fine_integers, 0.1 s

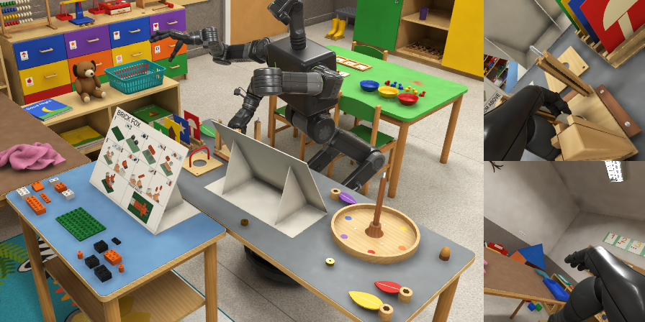R 514 -382 1062, 73 -23 -64, 61 -19 77, 96, tips 15 -12 123, 21 106 124, 4 106 125, -13 107 122, -28 104 102. L 370 64 792, -3 10 -99, -97 -25 0, 29, tips 13 -25 124, 25 -69 125, 6 -70 124, -10 -43 56, -22 -42 51. Base. Camera 1268 1744 1812, -41 -76 -51, -88 47 2
51401,-38153,106153,18990,13956,6513,9600,1494,-1204,12306,2111,10566,12424,395,10634,12532,-1254,10669,12162,-2815,10436,10223,36984,6405,79224,-24364,18816,1230,2897,1334,-2536,12371,2453,-6908,12464,606,-6959,12412,-983,-4282,5571,-2187,-4166,5094,0,0,0

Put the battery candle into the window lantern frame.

51445,-38162,106198,18978,13950,6509,9600,1492,-1200,12307,2112,10562,12425,393,10631,12533,-1256,10666,12164,-2816,10434,10224,37065,6462,79612,-24346,18838,1245,1402,1887,-6234,10821,2155,-5157,11964,557,-5258,11814,-992,-4302,5537,-2152,-4167,5100,-2,19,2
